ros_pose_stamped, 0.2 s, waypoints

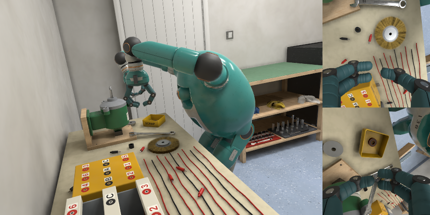R 383 -81 980, -23 44 -87, -83 37 41, 5, tips 0 -12 128, 12 11 131, -12 10 132. L 456 280 1018, 0 0 -100, -92 38 0, 14, tips 0 16 130, 12 -15 131, -12 -15 131. Base. Camera 638 1173 1282, -27 -92 -29, -94 32 -12
right_pose: {position: {x: 0.3830, y: -0.0810, z: 0.9795}, orientation: {x: -0.497, y: 0.828, z: 0.259, w: 0.016}}
right_gripper: {position: 0.0047}
right_thumb: {thumb_x: 0.0000, thumb_y: -0.0117, thumb_z: 0.1283}
right_index: {index_x: 0.0115, index_y: 0.0105, index_z: 0.1312}
right_middle: {middle_x: -0.0115, middle_y: 0.0096, middle_z: 0.1317}
left_pose: {position: {x: 0.4562, y: 0.2795, z: 1.0182}, orientation: {x: -0.556, y: 0.831, z: -0.001, w: 0.001}}
left_gripper: {position: 0.0137}
left_thumb: {thumb_x: 0.0000, thumb_y: 0.0160, thumb_z: 0.1298}
left_index: {index_x: 0.0115, index_y: -0.0145, index_z: 0.1308}
left_middle: {middle_x: -0.0115, middle_y: -0.0150, middle_z: 0.1309}
base: {forward: 0.0000, left: 0.0000, turn_left: 0.000}

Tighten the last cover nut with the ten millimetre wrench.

right_pose: {position: {x: 0.3809, y: -0.0790, z: 0.9799}, orientation: {x: -0.485, y: 0.834, z: 0.261, w: 0.016}}
right_gripper: {position: 0.0000}
right_thumb: {thumb_x: 0.0000, thumb_y: -0.0065, thumb_z: 0.1258}
right_index: {index_x: 0.0115, index_y: 0.0055, index_z: 0.1282}
right_middle: {middle_x: -0.0115, middle_y: 0.0026, middle_z: 0.1267}
left_pose: {position: {x: 0.4562, y: 0.2797, z: 1.0184}, orientation: {x: -0.556, y: 0.831, z: -0.001, w: 0.001}}
left_gripper: {position: 0.0136}
left_thumb: {thumb_x: 0.0000, thumb_y: 0.0155, thumb_z: 0.1294}
left_index: {index_x: 0.0115, index_y: -0.0149, index_z: 0.1309}
left_middle: {middle_x: -0.0115, middle_y: -0.0147, middle_z: 0.1307}
base: {forward: 0.0000, left: 0.0001, turn_left: 0.000}
